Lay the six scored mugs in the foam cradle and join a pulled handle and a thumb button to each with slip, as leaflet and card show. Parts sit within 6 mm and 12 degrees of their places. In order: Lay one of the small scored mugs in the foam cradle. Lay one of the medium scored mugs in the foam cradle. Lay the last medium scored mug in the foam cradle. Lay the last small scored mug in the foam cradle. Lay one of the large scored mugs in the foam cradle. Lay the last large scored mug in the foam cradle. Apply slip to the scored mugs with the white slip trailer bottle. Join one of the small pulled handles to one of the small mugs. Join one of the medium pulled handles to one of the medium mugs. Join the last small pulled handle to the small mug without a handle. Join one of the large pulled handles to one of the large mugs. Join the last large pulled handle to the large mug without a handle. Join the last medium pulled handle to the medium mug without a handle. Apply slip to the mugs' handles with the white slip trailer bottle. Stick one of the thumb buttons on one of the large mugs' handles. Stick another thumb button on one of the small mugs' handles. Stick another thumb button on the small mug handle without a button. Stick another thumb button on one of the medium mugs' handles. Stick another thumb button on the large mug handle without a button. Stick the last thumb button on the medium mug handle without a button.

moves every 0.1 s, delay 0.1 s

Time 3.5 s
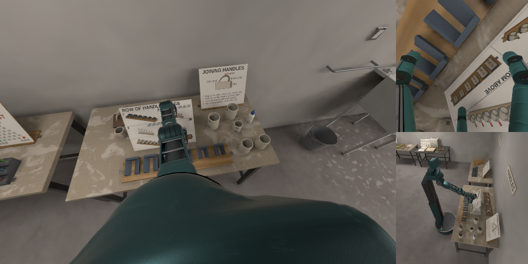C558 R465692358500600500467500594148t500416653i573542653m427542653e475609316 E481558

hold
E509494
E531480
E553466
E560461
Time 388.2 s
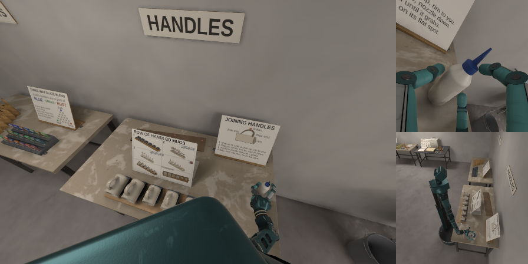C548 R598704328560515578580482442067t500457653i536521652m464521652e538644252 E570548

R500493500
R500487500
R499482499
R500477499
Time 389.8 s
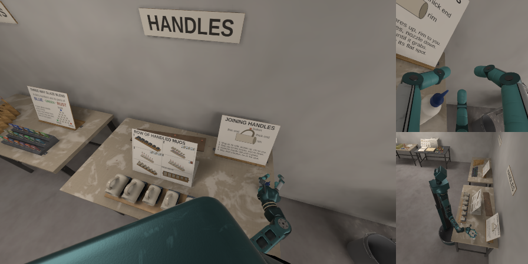C548 R602678332559518579581485443045t500470653i528516653m473516653e525648246 E570548

R514461536499497512500t500508497i490494496m510494496
R503463539498496515500t500503500i497498500m503498500
R490465541498496516500t500504499i496497499m505497499
R475471540498496517500t500507498i491495497m509495497
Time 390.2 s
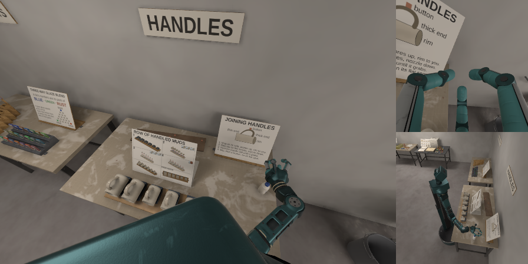C548 R604662348550530581585500448029t500477651i520512651m480511651e535644254 E570548

R465476538498496518500t500500501i500500501m501500500
R463477536497496518500t500503499i495497498m504497498
R465475535497497517500t500495502i505503503m494503503
R470473534497498516500
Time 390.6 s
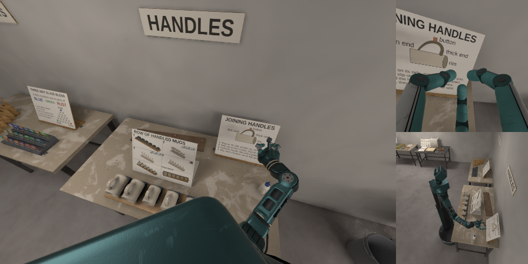C548 R590651365535545582585520452021t500480651i516509650m485509650e538641263 E570548

R475472532497498515500
R479474528498498514500
R481478523498499512500
R483482519498499509500
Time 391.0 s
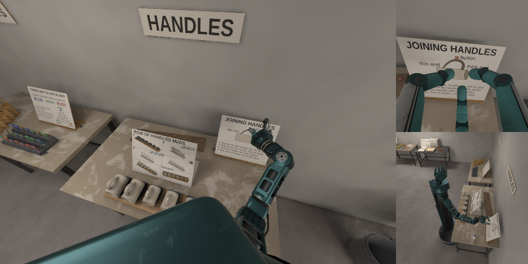C548 R578640378522555581580537453030t500476652i520512653m480512652e540636273 E570548

R485486514499499507500
R491493507499499504500
R497498502
R500500500
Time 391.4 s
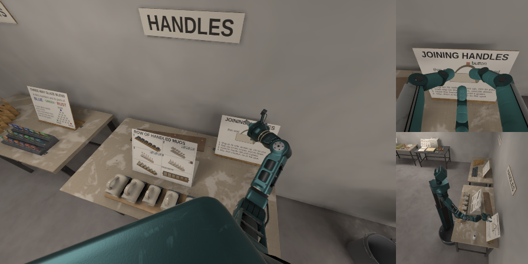C548 R573636383517559579577542452030t500476652i520512653m480512652e541633279 E570548

hold
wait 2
B499500503
B496500511
B493500522
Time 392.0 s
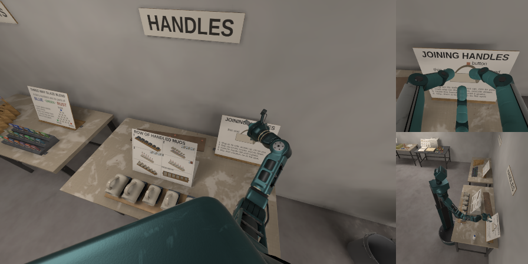C548 R573636383517558579577542453030t500476652i520512653m480512652e541632279 E570548

R497499500 B489500532
B485500542
R497499501 B482499550
B480499557
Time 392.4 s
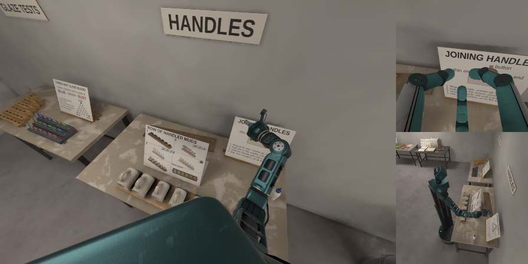C548 R573636383516558579577543453030t500476652i520512653m480512652e540632279 E570548

B479499564
R499500499 B478499567
B476499571
B476499572
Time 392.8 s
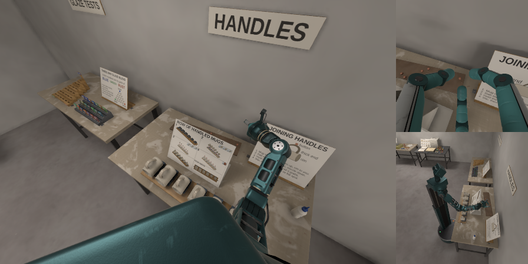C548 R573636384517558579577542453030t500476652i520512653m480512652e541632279 E570548

B477499570
B478499567
B480499562
B483499555
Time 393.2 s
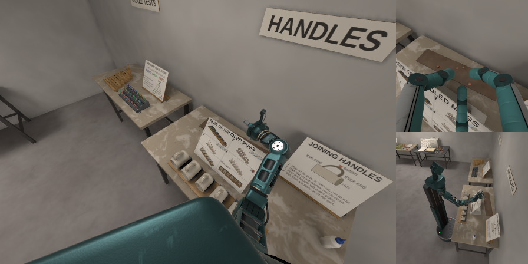C548 R573636384517558579577542453030t500476652i520512653m480512652e541633279 E570548

B486499547
B488499539
R502500500 B491500528
R502500499 B495500516
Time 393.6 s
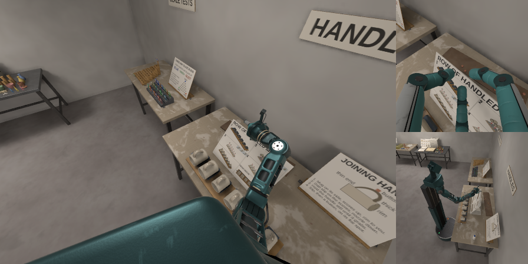C548 R573636384517558579577542453030t500476652i520512653m480512652e541633279 E570548

R503500499 B501500508
R503500499 B510500508
B522500515
B535501524
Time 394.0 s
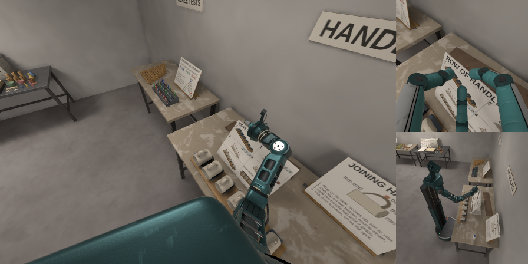C548 R574635384517558579577542453030t500476652i520512653m480512652e542633280 E570548

R504503503 B546502532
R503503504 B554502535
B559503535
B562503536
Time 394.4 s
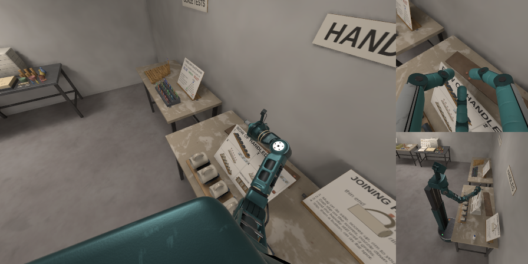C548 R573635384517558579577542453030t500476652i520512653m480512652e541632280 E570548

B562503535
B559503533
B552503529
B545502523
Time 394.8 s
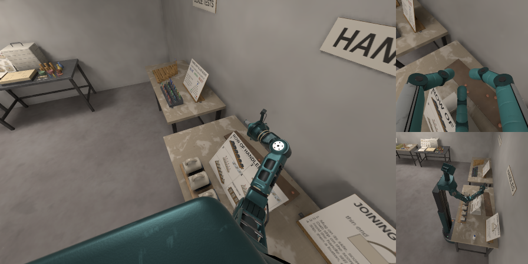C548 R573636384517558579577543453030t500476652i520512653m480512652e540632280 E570548

B535502516
R498498498 B522501510
B510501503
hold
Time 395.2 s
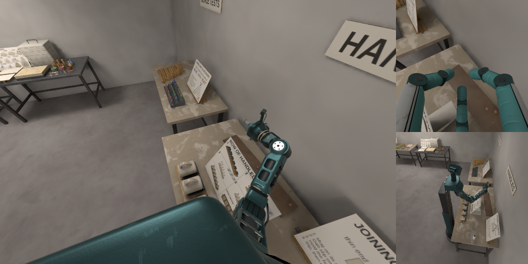C548 R572636383516559579577543453030t500476652i520512653m480512652e539632279 E570548

hold
R498499499
hold
hold
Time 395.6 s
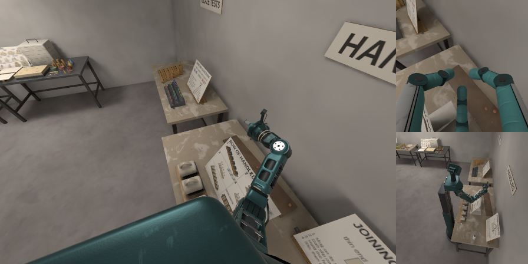C548 R573635384517558580577542453030t500476652i520512653m480512652e542632280 E570548

hold
hold
hold
hold
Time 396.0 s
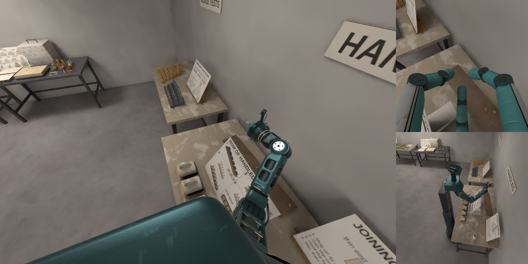C548 R573636383517558579577542453030t500476652i520512653m480512652e540632279 E570548

R507506495498502502500 B500500500
R516513489495505505500
R523520482493509508500
R528525477491512510500
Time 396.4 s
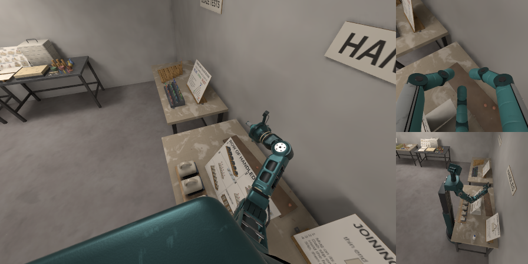C548 R576638381517562577574543448030t500476652i520512653m480512652e542633278 E570548

R530530471490514512500
R532533468489516513500
R535535466488518514500
R537533466488518514500
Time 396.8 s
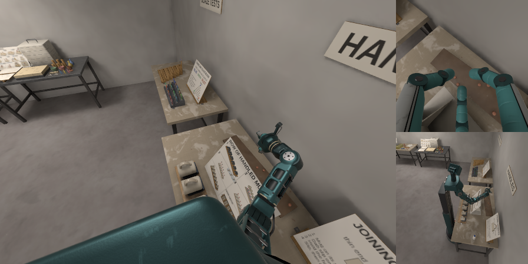C548 R589652369519575563553546429030t500476652i520512653m480512652e544634274 E570548

R538530466488516513500
R540528466487515513500
R539527464487516513500
R536527461487517513500
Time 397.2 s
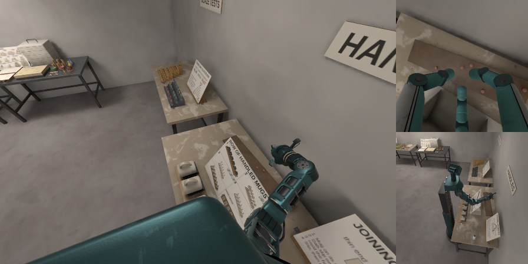C548 R606666353515589543523539411030t500476652i520512653m480512653e551632271 E570548

R531528459487518513500
R526530458487520512500
R520534459488522510500
R515536462490523507500
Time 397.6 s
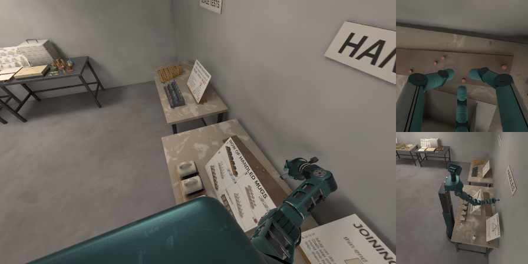C548 R619679334504598521491522403030t500476652i520512653m480512653e560627269 E570548

R509536466492521504500
R506535471493518502500
R505531478495514500500
R504527483497510500500
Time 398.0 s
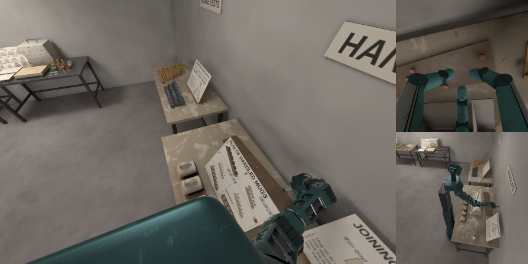C548 R624695319500600508459508409030t500476652i520512653m480512653e560628266 E570548

R503521489498506500500
R502514493
R501507497500501500500
R500502499
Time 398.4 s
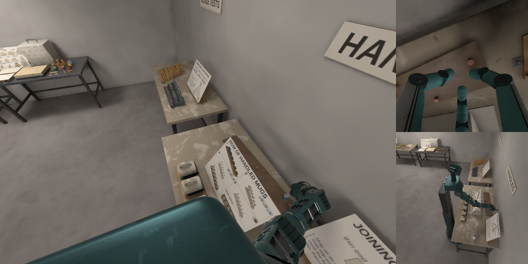C548 R626705313501600505450504414030t500476652i520512653m480512653e561627265 E570548

R500500500
hold
R501500500t500502500i499499500m501499500
R505503495501500498500t500503499i496497498m504498498
R509506491503501497500t500502500i499499500m501499500
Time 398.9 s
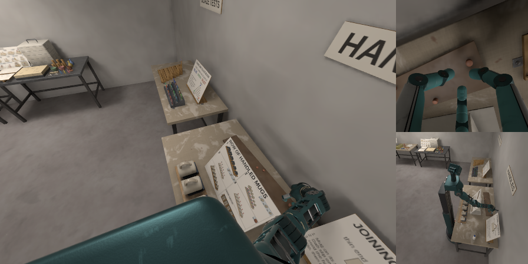C548 R626705313501600505449505414030t500476652i520512653m480512653e562627265 E570548

R508511490503502497500t500502499i496498498m504498498
R506514493503501497500t500505498i493496497m507496497
R503514497502501498500t500500501i501501501m499500501
R501513500
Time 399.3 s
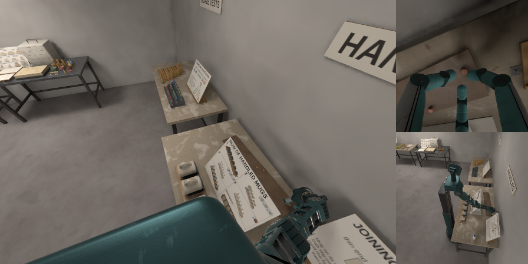C548 R629710310505599509448510415021t500480651i516509651m484509651e563627263 E570548

R500511501500500499500
R500507500500500498500t500499500
R500505500500501498500
R499503500500501497500
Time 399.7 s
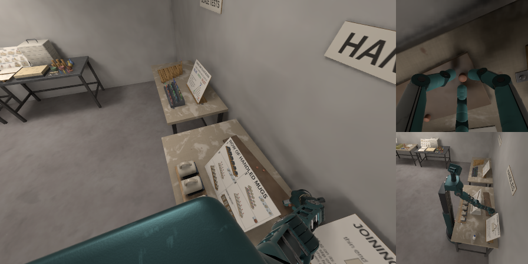C548 R629714309507599510448512416026t500479653i519511653m482511653e566623265 E570548

hold
hold
hold
hold
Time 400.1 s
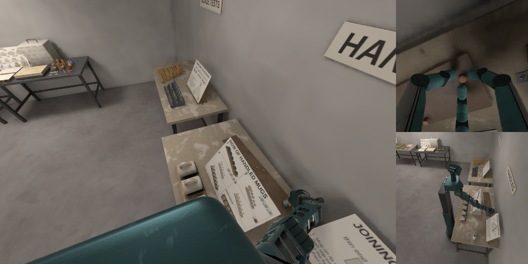C548 R630715309510599510447513416026t500478652i519511653m482511652e565625264 E570548

Rt500505500i495497500m504497500
hold
Rt500505500i495497500
Rt500505500i495497500m505497500
Rt500505500i495497500
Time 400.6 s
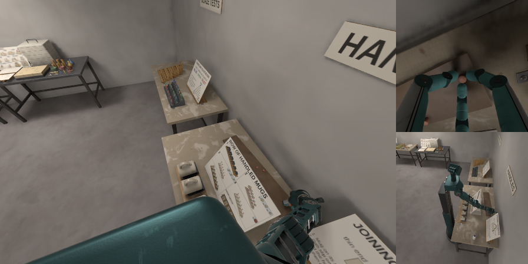C548 R629715309510599510447513416017t500483652i514508653m485508653e565625264 E570548

Rt500505500i495497499m505497500
Rt500502499i496498498m503498498
Rt500505497i492496495m507496495
Rt500506496i490494494m509495494
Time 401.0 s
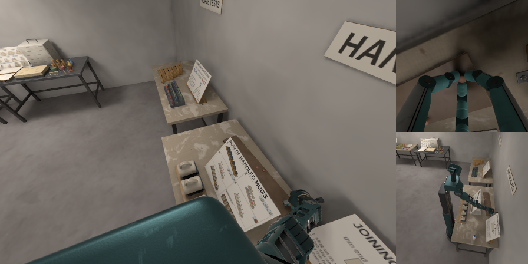C548 R630715309510599510447513416012t500486653i512507654m488507653e565625264 E570548

Ri491495495
hold
hold
R501493501500499501500
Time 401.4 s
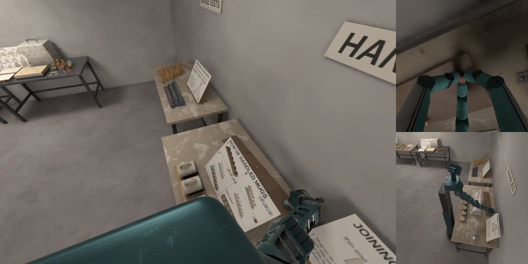C548 R629715309510599510447513416010t500486652i511507653m488507652e564625264 E570548

R500484503501498503500
R497473508502496505500
R491464513501494506500
R482458521501491508500
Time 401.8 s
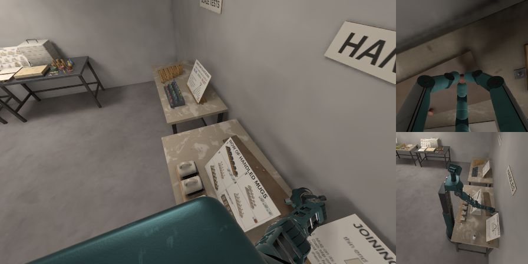C548 R629708311505599511450513414010t500487652i511507653m488507652e562627263 E570548

R474456528501487510500
R471455531501485510500
R468455530500485509500
R465456529500485507500
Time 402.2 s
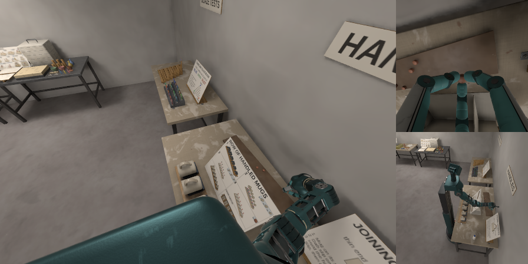C548 R619689322491599512465508407010t500487652i511507653m488507652e561627266 E570548

R464456528500485505500
R461457527500486503500
R459459526500488502500
R455462525501489500500
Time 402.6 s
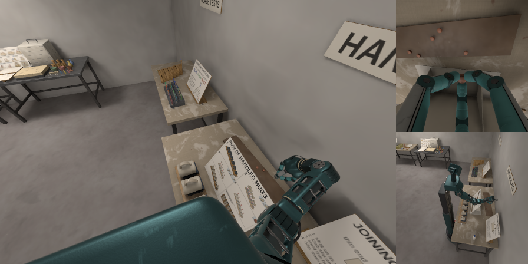C548 R602670334482598509485506401010t500487652i511507653m488507652e558626273 E570548

R453464523501490498500
R449468519501491498500
R446471517502491498500
R443477514503492498500
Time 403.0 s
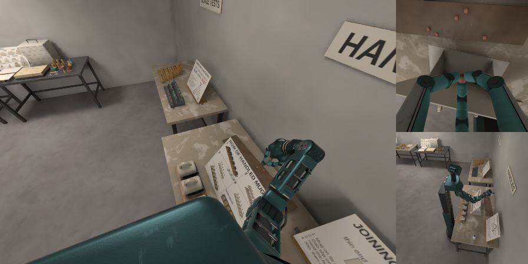C548 R582654343484598507500507400010t500487652i511507653m488507652e550628279 E570548

R442483512504492498500
R440492510504491498500
R439501509503490499500
R440511509502490500500
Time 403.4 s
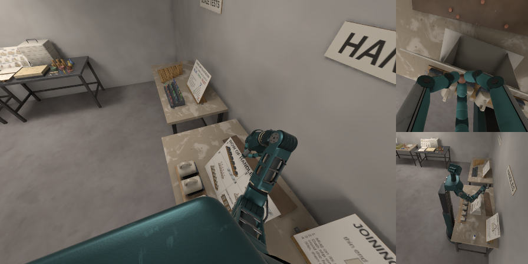C548 R556647349487599511513513402010t500487652i511507653m488507652e538632281 E570548

R440517510501490501500m507495496
R442522510501490500500
R443524509501490499500
R443523507501491499500
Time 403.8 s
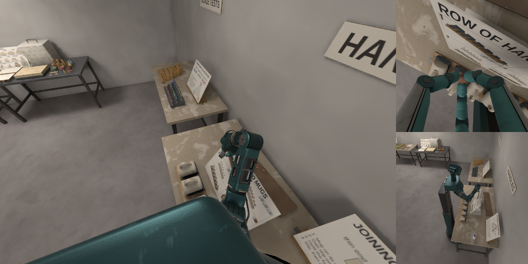C548 R530653353486598511528514405010t500487652i511507653m488507652e525637280 E570548

R442523506501491498500
R443522505501491496500
R444521503502492496500
R448520501502492496500
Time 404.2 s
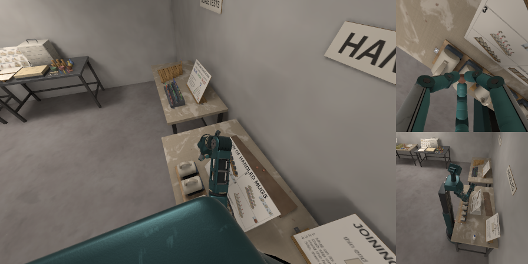C548 R505664356489599510542513410010t500487652i511507653m488507652e514640277 E570548

R454518499502493496500
R463516499502494497500
R471516499502495498500
R480516500502497499500
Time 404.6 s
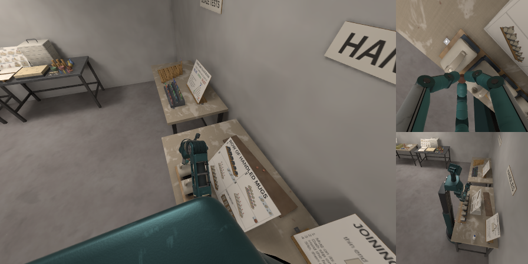C548 R484672356494599511552512416010t500487652i511507653m488507652e506641274 E570548

R487514500501498499500
R494508500
hold
hold
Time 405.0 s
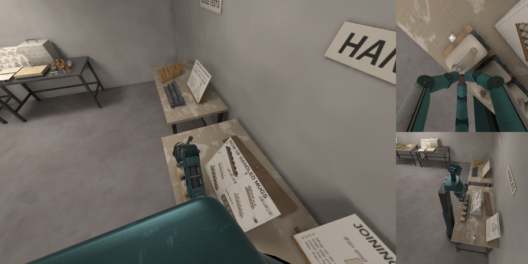C548 R478678356496599512555512418010t500487652i511507653m488507652e503642273 E570548

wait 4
R500499500
hold
hold
hold
R498507506
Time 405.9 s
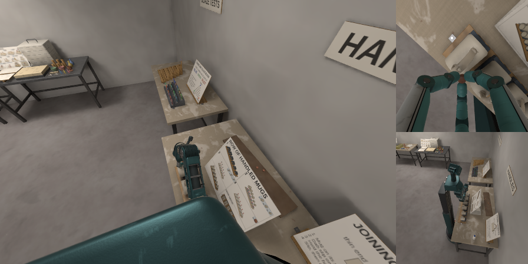C548 R478677356496599512555513418010t500487652i511507653m488507652e503642273 E570548

R496514510499500501500
R496512507
R499508503
R500505500
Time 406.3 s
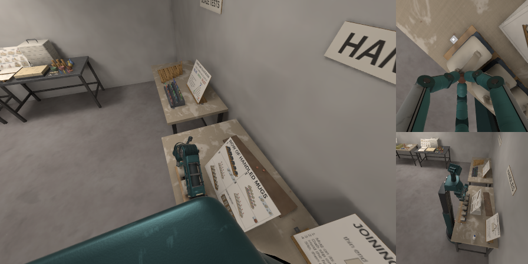C548 R477682359495599511555512418010t500487652i511507653m488507652e503641275 E570548

R500504499
hold
hold
Ri491495495m507495497
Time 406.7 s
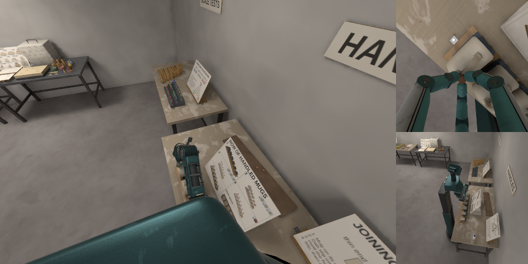C548 R477683360495599512555513418010t500486652i511507653m488507652e503641275 E570548

R500501500
Rt500504498i493496496m505496497
Rt500501499i498499499m502499499
Rt500499500i501500500m500500499
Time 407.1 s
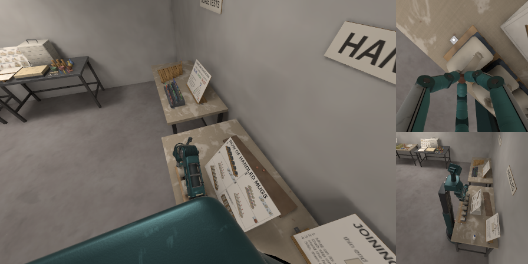C548 R477683359495599512555513418010t500486652i511507653m488507652e503641275 E570548

Rt500499500i501501500m499501500
Rt500498500i502501500m498501500
Rt500498500i502501500m498501500
Rt500494500i506504500m495503500
Rt500493500i507504500m494504500
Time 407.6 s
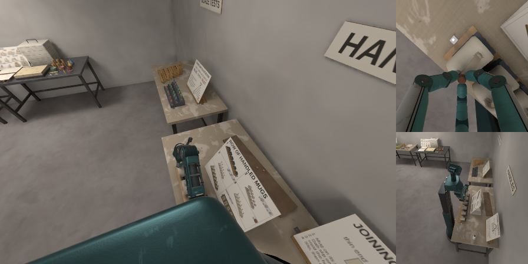C548 R477683359495599511555512418016t500483652i514508653m486508652e503641275 E570548

hold
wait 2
Rt500499500
hold
R500499500
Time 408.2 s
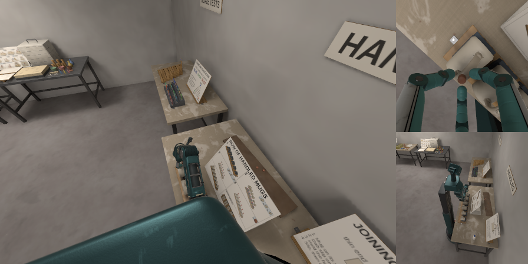C548 R477683359495599512555512418030t500477652i521512653m480512652e503641275 E570548

R500497499
R500492499
R500488500
R499484500
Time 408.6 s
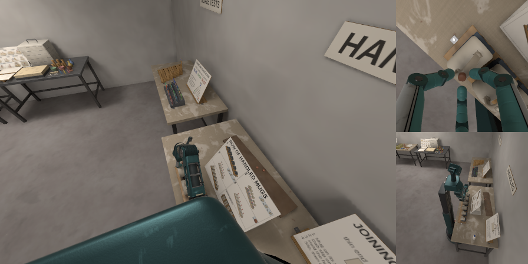C548 R477681359495599512555513418031t500476652i521512653m480512652e503641275 E570548

R500481500
R500483500
R500486500
R500492500
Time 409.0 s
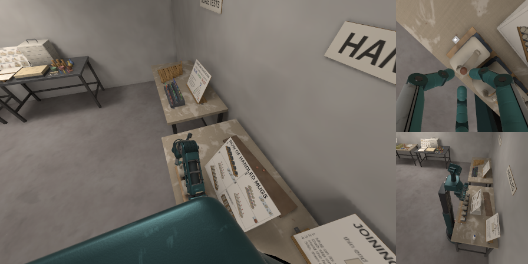C548 R477674359495599512555513418031t500476652i521512653m480512652e502640277 E570548

hold
hold
hold
B498500500
B490500501
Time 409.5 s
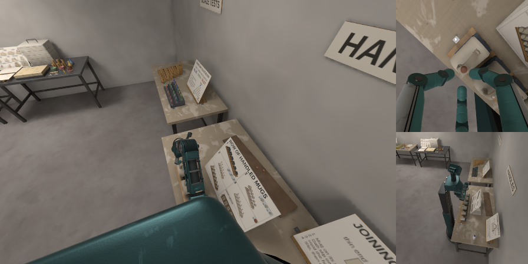C548 R477672359495599512555513418031t500476652i521512653m480512652e502640277 E570548

B479500502
B469500502
R495499498500500499500 B459500503
B450500504
